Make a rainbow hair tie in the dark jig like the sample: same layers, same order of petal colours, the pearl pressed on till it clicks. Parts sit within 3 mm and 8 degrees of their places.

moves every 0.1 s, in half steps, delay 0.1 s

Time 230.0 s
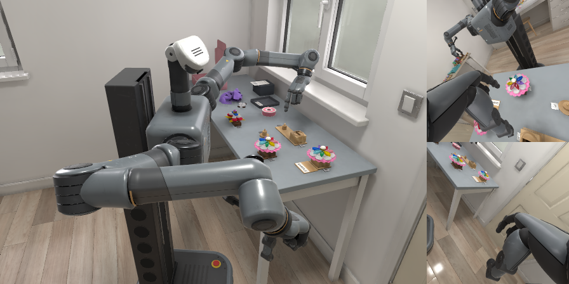C530 R534638373500600500579500561041t517507618i527585619m506544575r487540567e430593372 L587635574500600500556500583059t517505623i528402625m506456575r487460567e519587593

done
